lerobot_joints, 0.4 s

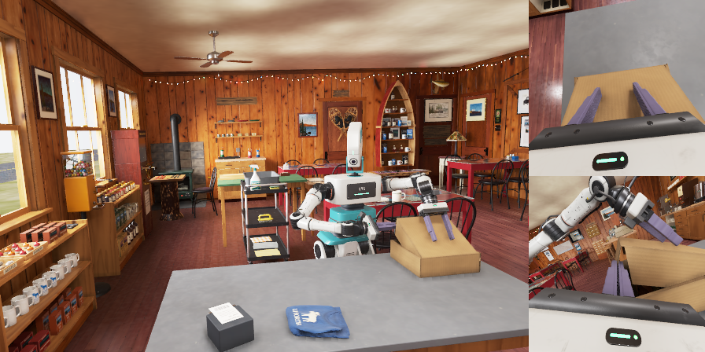R joints 58 48 -63 89 -22 44 -58, 537 -46 167, 17 99 0, 85 -14 -50, 2. L joints 104 6 -103 47 -92 63 35, 738 51 148, 56 -9 -83, -16 -99 0, 75. Torso joints 252. Base. Camera 1983 -1166 672, -95 28 -13, 29 96 -4
{"right_j1.pos": 57.6, "right_j2.pos": 48.3, "right_j3.pos": -63.1, "right_j4.pos": 89.5, "right_j5.pos": -21.8, "right_j6.pos": 44.5, "right_j7.pos": -58.2, "right_grip.pos": 2, "left_j1.pos": 104.0, "left_j2.pos": 5.6, "left_j3.pos": -102.5, "left_j4.pos": 46.9, "left_j5.pos": -91.5, "left_j6.pos": 62.6, "left_j7.pos": 35.4, "left_grip.pos": 59, "t1.pos": 252.2, "forward.pos": 0.0, "left.pos": 0.0, "turn_left.pos": 0.0}

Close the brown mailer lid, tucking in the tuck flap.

{"right_j1.pos": 59.3, "right_j2.pos": 50.2, "right_j3.pos": -65.6, "right_j4.pos": 92.4, "right_j5.pos": -19.1, "right_j6.pos": 42.4, "right_j7.pos": -46.8, "right_grip.pos": 0, "left_j1.pos": 103.9, "left_j2.pos": 5.5, "left_j3.pos": -102.5, "left_j4.pos": 46.7, "left_j5.pos": -91.4, "left_j6.pos": 62.7, "left_j7.pos": 35.3, "left_grip.pos": 59, "t1.pos": 252.1, "forward.pos": -0.1, "left.pos": 0.0, "turn_left.pos": 0.0}
